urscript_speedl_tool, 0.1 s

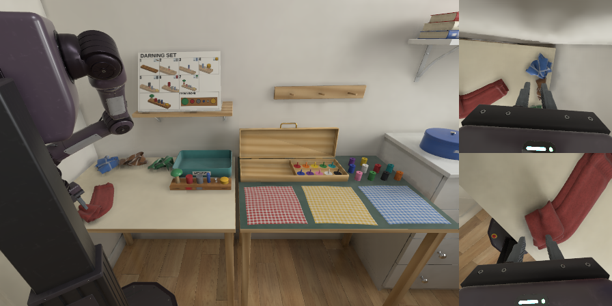R -648 628 662, 10 98 16, 53 -19 83, 41. L -802 423 926, 2 87 50, 2 -50 87, 22. Base. Camera 1482, -1 48 88, 100 2 0

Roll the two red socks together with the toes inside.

speedl(in_tool([-0.001, 0.003, -0.012, 0.00, 0.00, 0.00]), a=5) # right
rq_move(160) # right
speedl(in_tool([0.000, 0.000, 0.000, 0.00, 0.00, 0.00]), a=5) # left
rq_move(205) # left
set_base([0.000, 0.000, 0.00])
